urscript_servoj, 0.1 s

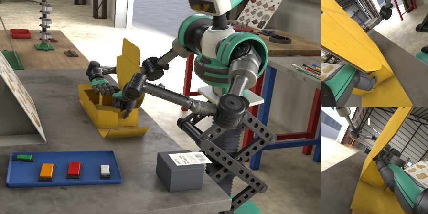R joints 41 33 -25 82 109 -79 -69, 507 -100 9, -11 56 -82, 9 83 56, 27, tips 52 106 72, 27 143 97, 4 153 102, -17 145 97, -38 125 82. L joints 57 48 -42 95 102 -76 -59, 505 140 47, 2 -18 -98, 0 98 -18, 0, tips 12 -44 121, 21 -54 125, 8 -55 126, -10 -43 55, -22 -42 51. Torso joints 181. Base. Camera 1019 1712 688, -36 -87 -34, -93 35 9
servoj([0.7161, 0.5712, -0.4366, 1.4269, 1.9022, -1.3816, -1.2069]) # right
rq_move(183) # right
set_thumb([0.052, 0.106, 0.072]) # right
set_index([0.027, 0.143, 0.097]) # right
set_middle([0.004, 0.153, 0.102]) # right
set_ring([-0.017, 0.145, 0.097]) # right
set_little([-0.038, 0.125, 0.082]) # right
servoj([0.9923, 0.8459, -0.7342, 1.6666, 1.7882, -1.3251, -1.0306]) # left
rq_move(255) # left
set_thumb([0.012, -0.044, 0.121]) # left
set_index([0.021, -0.054, 0.125]) # left
set_middle([0.008, -0.055, 0.126]) # left
set_ring([-0.010, -0.043, 0.055]) # left
set_little([-0.022, -0.042, 0.051]) # left
set_torso([0.181])
set_base([0.000, 0.000, 0.0000])

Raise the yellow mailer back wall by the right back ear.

servoj([0.7331, 0.5536, -0.4578, 1.3770, 1.8942, -1.3989, -1.1981]) # right
rq_move(178) # right
set_thumb([0.054, 0.105, 0.075]) # right
set_ring([-0.017, 0.144, 0.098]) # right
set_little([-0.041, 0.123, 0.085]) # right
servoj([0.9896, 0.8392, -0.7433, 1.6526, 1.7803, -1.3280, -1.0404]) # left
rq_move(254) # left
set_thumb([0.020, -0.072, 0.105]) # left
set_index([0.020, -0.035, 0.116]) # left
set_middle([0.004, -0.037, 0.115]) # left
set_ring([-0.011, -0.042, 0.056]) # left
set_little([-0.022, -0.042, 0.050]) # left
set_torso([0.180])
set_base([0.000, 0.000, 0.0001])
